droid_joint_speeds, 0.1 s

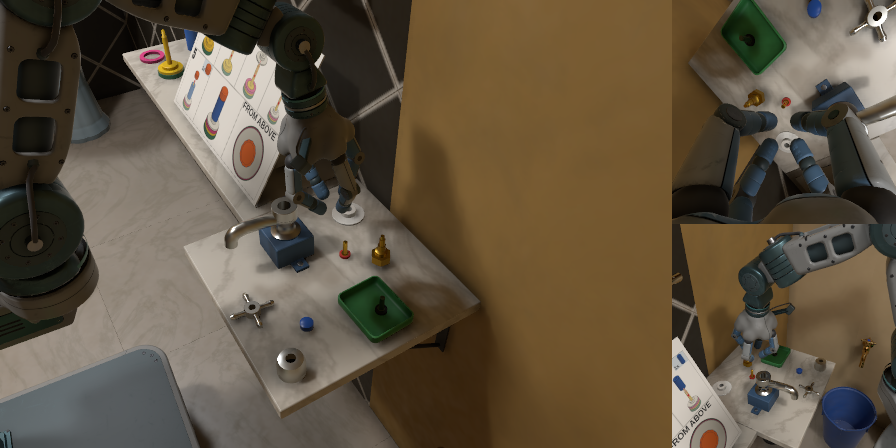R joints 56 -67 16 110 12 44 -99, 552 -120 132, 17 -12 -98, -17 97 -15, 29, tips 0 -24 157, 23 0 157, 0 24 157, -23 0 157. Torso joints 503. Camera 245 -700 705, 34 63 -69, 88 -47 1

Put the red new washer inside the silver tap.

[0.00, 0.00, 0.00, 0.00, 0.00, 0.00, 0.00, 0.82, 0.000, 0.000, 0.000, 0.000, 0.000, 0.000, 0.000, 0.000, 0.000, 0.000, 0.000, 0.000, 0.000]
